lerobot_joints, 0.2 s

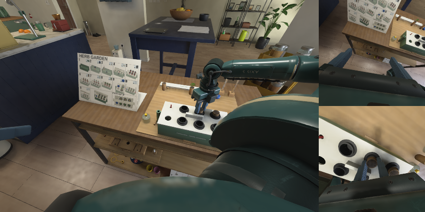R joints 36 99 -50 118 -90 75 33, 317 -445 124, 0 0 -100, -18 -98 0, 29. L joints 119 68 -102 131 -88 51 -158, 429 149 319, 50 -51 -70, -71 -71 1, 110. Torso joints 381. Base. Head -35 44. Camera 97 -47 534, 59 -42 -69, -58 -82 0
{"right_j1.pos": 36.0, "right_j2.pos": 98.7, "right_j3.pos": -49.6, "right_j4.pos": 118.4, "right_j5.pos": -90.0, "right_j6.pos": 75.1, "right_j7.pos": 32.8, "right_grip.pos": 26, "left_j1.pos": 118.6, "left_j2.pos": 68.2, "left_j3.pos": -101.8, "left_j4.pos": 130.8, "left_j5.pos": -87.6, "left_j6.pos": 51.4, "left_j7.pos": -157.8, "left_grip.pos": 100, "t1.pos": 381.4, "forward.pos": 0.0, "left.pos": 0.0, "turn_left.pos": 0.0, "pan.pos": -35.1, "tilt.pos": 43.5}

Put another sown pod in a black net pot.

{"right_j1.pos": 36.0, "right_j2.pos": 98.6, "right_j3.pos": -49.7, "right_j4.pos": 118.4, "right_j5.pos": -90.1, "right_j6.pos": 75.0, "right_j7.pos": 32.9, "right_grip.pos": 36, "left_j1.pos": 118.6, "left_j2.pos": 68.1, "left_j3.pos": -101.8, "left_j4.pos": 130.8, "left_j5.pos": -87.6, "left_j6.pos": 51.4, "left_j7.pos": -157.8, "left_grip.pos": 100, "t1.pos": 381.2, "forward.pos": 0.0, "left.pos": 0.0, "turn_left.pos": 0.0, "pan.pos": -35.1, "tilt.pos": 43.5}
